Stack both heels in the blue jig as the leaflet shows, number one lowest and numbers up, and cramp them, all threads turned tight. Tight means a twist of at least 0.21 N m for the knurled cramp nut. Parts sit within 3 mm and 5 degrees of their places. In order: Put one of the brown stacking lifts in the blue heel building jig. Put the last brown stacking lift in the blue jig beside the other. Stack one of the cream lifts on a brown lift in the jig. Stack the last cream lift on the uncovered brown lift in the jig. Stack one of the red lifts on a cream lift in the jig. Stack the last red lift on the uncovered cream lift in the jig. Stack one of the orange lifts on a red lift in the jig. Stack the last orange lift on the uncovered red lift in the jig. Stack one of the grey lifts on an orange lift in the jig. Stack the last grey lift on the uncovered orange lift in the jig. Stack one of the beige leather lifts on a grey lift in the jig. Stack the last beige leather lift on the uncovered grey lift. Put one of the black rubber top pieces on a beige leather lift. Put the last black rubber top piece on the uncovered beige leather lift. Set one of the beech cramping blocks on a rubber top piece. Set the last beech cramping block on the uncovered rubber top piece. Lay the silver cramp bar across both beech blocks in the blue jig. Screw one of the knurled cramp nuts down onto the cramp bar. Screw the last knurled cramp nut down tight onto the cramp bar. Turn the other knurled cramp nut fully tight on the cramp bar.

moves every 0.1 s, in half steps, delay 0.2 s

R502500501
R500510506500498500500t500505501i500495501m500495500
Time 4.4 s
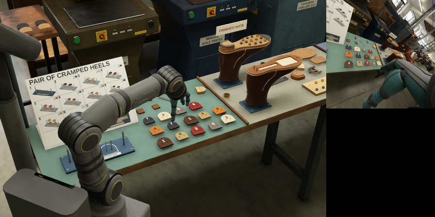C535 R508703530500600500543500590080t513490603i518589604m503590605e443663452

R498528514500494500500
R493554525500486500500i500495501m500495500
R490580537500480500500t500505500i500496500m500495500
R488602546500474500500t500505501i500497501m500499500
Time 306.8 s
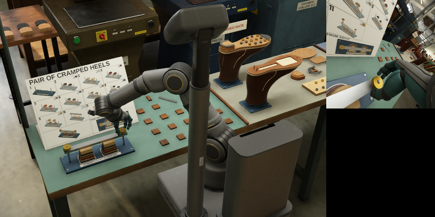C535 R453759575500600500537500593039t511513604i519565605m503565605e511672534

R502498501500388500500
R502500501499394502500
R502498501499426502500
hold
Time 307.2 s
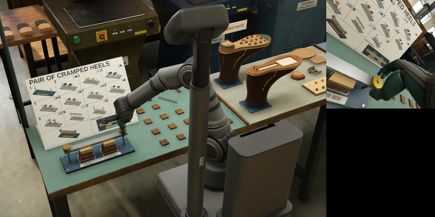C535 R453759575500600500470500595039t512513604i518565605m503565605e522665529

hold
hold
hold
Rt500505501i500495500m500495500
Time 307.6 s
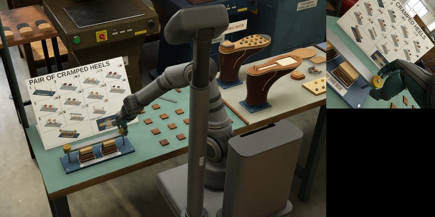C535 R453759575500600500455500589039t512513604i518565605m503565605e525665528

R502500501498504499500
Ri500495500m500495500
R502500501500506500500t500505500i500495500m500495500
R499500502500506500500t500505500i500495500m500495500
R499500502500508500500t500506500i500499500m500495500
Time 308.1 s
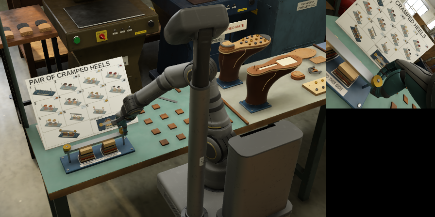C535 R453759575500600500457500590028t512519605i518560605m503560605e525665528

R499498502500518500500t500501500m500495500
R502498501500530500500t501502500i500498500m500499500
R502500501500550500500t502510497i500492498m500498498e477512515
R502500501500568500500t503519495i499487497m500495498
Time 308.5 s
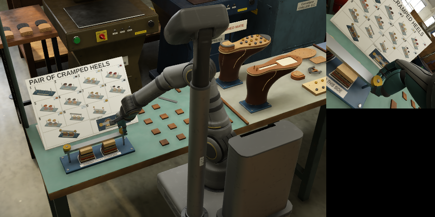C535 R453759575500600500466500594025t512519605i518559606m503556606e523665529

R502500501500578500500t503524492i499484495m501492497
R500498500500582500500
R500500500500584500500i499484495
R500500500501584498500t507522493i499485495
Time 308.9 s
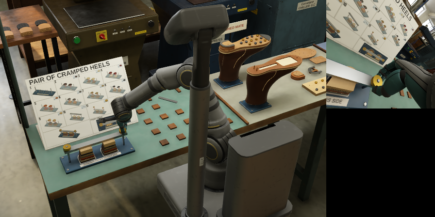C535 R453759575500600500510500600020t509523604i518556605m504554605e517669532

R502498501501584498500t510521493m500493498
R502498501500578500500t513521493
R502498501500554500500
R500498500t515521493m500493497
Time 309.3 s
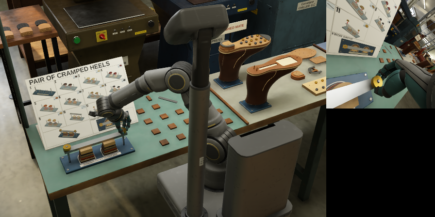C535 R453759575500600500557500582018t505524604i519555605m504555605e508675536

hold
hold
Rt516522492
hold
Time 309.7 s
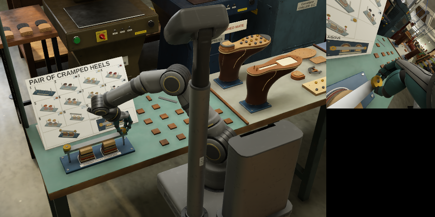C535 R453759575500600500566500575018t505524604i519555605m504555605e506677537

Rt512517495i498489497m500494498
Rt504505499i499496499m500498499
R501498502500498500500t499499500i500500499m500501500
R501498502500494500500t500499500i500501500m500501500
R502498501500490500500t500498500i500502500m500502500
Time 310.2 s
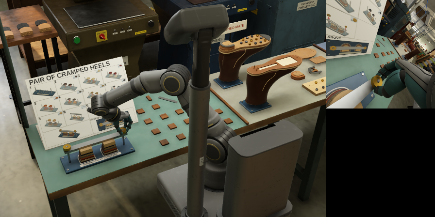C535 R453759575500600500566500575020t505523604i519556605m504555605e506677537

R502500501500486500500t501498500i500502500m500502500
R501500502500476500500t502494500i500505500m500505500
R501500502500448500500t505491500i499509500m500508500
R501498502498416501500t506493501i499506500
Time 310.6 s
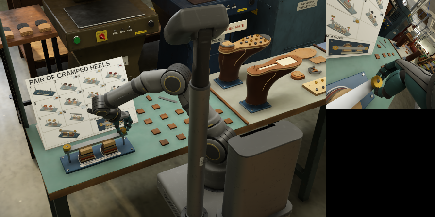C535 R453759575500600500561499579024t505521604i519559605m504558605e507675536

R502498501498394501500
R502498501500386500500t503499500i499500500
R502498501500384500500t502500500
R502498501500390500500
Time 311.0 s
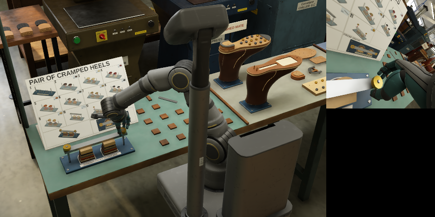C535 R453759575500600500514500599039t511513604i519565605m504565605e517668532

R504498501499424502500
R502498501499462502500
hold
hold
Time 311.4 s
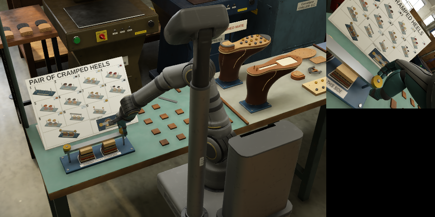C535 R453759575500600500457500590039t512513604i518565605m504565605e525665529

hold
R501500502500502500500t500503500i500497500m500497500
R501500502500504500500t500505500i500495500m500495500
R501500502500504500500
R500498500500506500500t500505500i500495500m500495500
